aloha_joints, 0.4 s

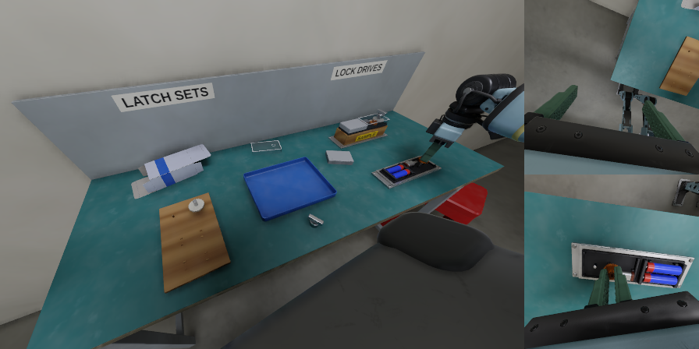R joints 110 96 -78 75 -89 91 -35, 347 -720 59, -1 0 -100, -25 97 0, 11. L joints 19 127 33 112 130 -90 37, 403 338 274, 0 0 -100, 0 -100 0, 110. Torso joints 346. Base. Head -28 46. Camera 206 -38 428, 62 -32 -72, -46 -89 0
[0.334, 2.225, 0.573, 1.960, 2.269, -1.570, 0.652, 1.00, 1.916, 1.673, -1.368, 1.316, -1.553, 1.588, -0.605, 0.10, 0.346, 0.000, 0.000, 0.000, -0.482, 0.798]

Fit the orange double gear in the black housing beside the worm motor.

[0.334, 2.225, 0.573, 1.960, 2.269, -1.570, 0.652, 1.00, 1.910, 1.673, -1.372, 1.308, -1.553, 1.577, -0.609, 0.07, 0.346, 0.000, 0.000, 0.000, -0.482, 0.798]
